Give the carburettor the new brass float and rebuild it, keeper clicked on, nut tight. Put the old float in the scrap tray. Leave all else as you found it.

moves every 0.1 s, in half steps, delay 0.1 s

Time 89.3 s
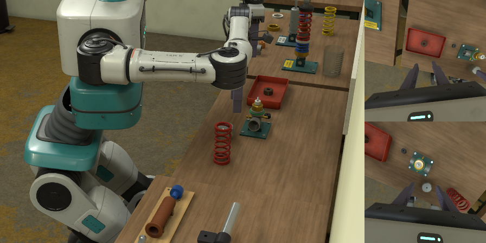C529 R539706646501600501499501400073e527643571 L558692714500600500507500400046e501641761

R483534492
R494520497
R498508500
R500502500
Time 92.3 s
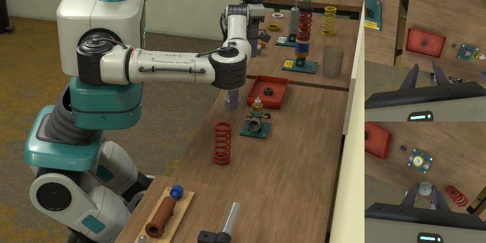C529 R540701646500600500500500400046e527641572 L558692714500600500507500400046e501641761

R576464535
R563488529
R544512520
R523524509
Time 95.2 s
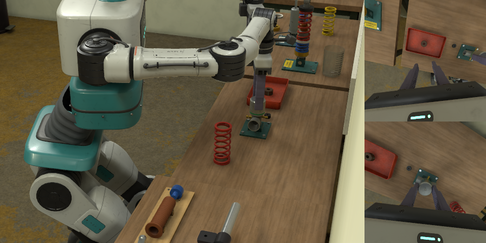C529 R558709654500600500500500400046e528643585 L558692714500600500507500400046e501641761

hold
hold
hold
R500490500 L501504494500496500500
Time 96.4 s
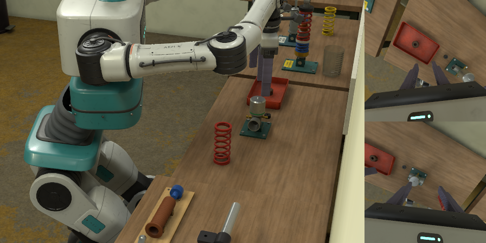C529 R560688639500600501500501400090e527634575 L563701698500600500541500409046e510644752

R513490393 L516532444500464498500
R510490394 L515532446500466500500e525508461
R510490394 L515530448498466500500
R512488399 L514526455498464498500
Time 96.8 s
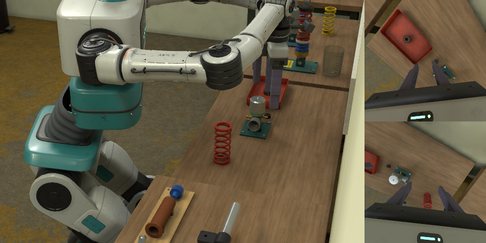C529 R562685615500600501500501400090e522634555 L566709685499600500564501423046e517647743

R511490407 L509524465500464500500
R508492428 L511530467500474500500
R506496454 L511542463500486500500
R503498480 L508542473500494498500
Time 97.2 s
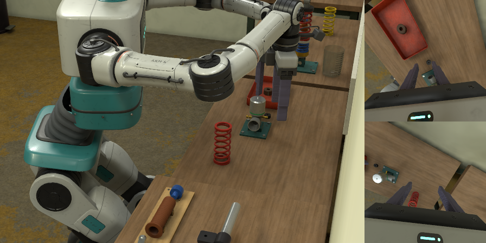C529 R564683597500600501500501400090e516634542 L568715677500600500580500440046e520650736

R501500494 L504532486498498498500
L501518494
L500508498500500500500
hold
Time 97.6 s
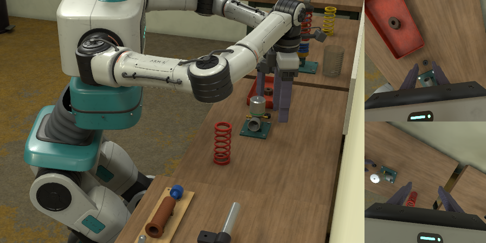C529 R564683596500600500500500400090e515634541 L569721674500600500581500441046e521653732

hold
L500506502500500500490
L500516502
L502528500
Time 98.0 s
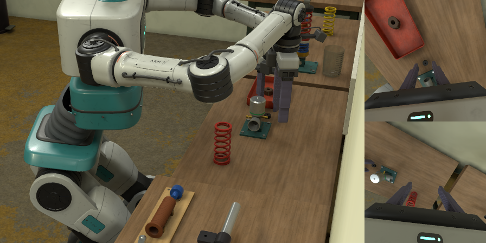C529 R564683596500600500500500400090e515634541 L569722674500600500581500441046e522654732

L502534500
L500532500
L500522500
L500510500
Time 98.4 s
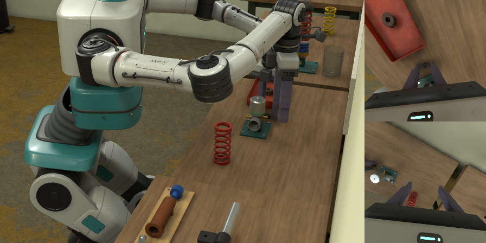C529 R564683596500600500500500400090e516634541 L569728674500600500581500441036e521657731

hold
hold
L500500500500500500480
hold
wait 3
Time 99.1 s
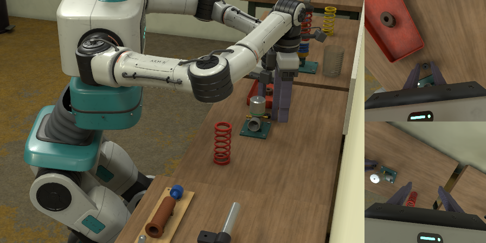C529 R564683596500600500500500400090e516634541 L569730674500600500581500441036e521658731

hold
hold
L500500500500500500494
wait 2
L500488500
L500470500e501480504
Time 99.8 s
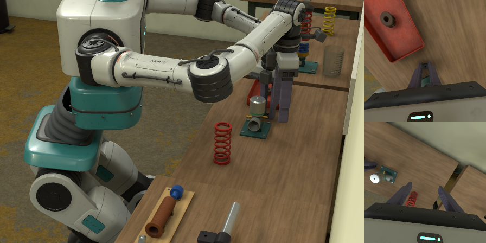C529 R564683596500600500500500400090e516634541 L569730674500600500581500441020e521658731

L500442500e503468505
L499418496e503458505
L492410487500496500500
L485414476500490500500
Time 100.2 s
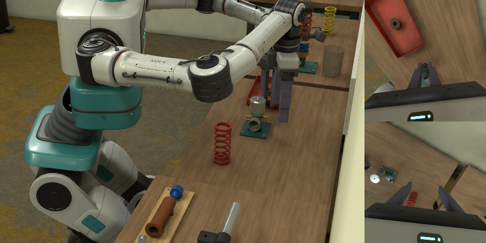C529 R564683596500600500500500400090e516634541 L569715673501600500581499442020e522651732

L479432465500478502500
L475452458500468502500
L472464450500464500500
L469468445500464500500
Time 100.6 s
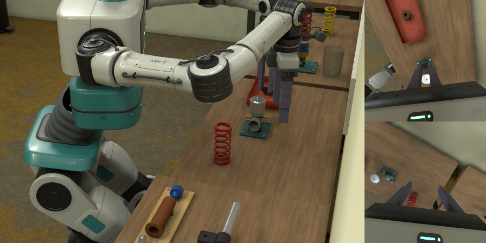C529 R564683596500600500500500400090e516634541 L565703667500600500589500455020e524645729

L472476452500466500500
L479486463500472500500
L487504476500484502500
L492516487
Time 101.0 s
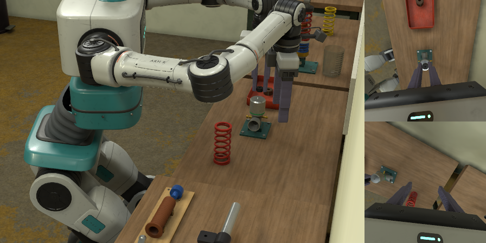C529 R564683596500600500500500400090e516634541 L559697656500600500598500479020e526643722

L495514493
hold
hold
hold
L502506500
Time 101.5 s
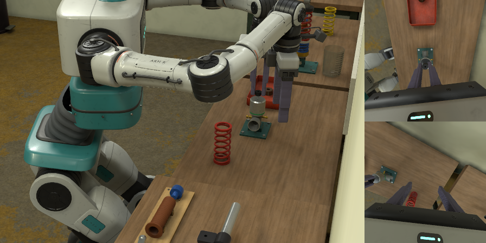C529 R564683596500600500500500400090e516634541 L558700654500600500598500481020e526644721

L502512500
L500516500e500498502
L500514500500506498500e500498502
L500506500500536498500
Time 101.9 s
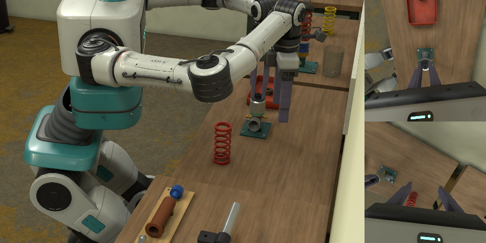C529 R564683596500600500500500400090e516634541 L558702654500600500598500480020e526644721

L500504500500572500500
L500504500500596500500
L500504500500606500500
L500504500500610500500e500496502
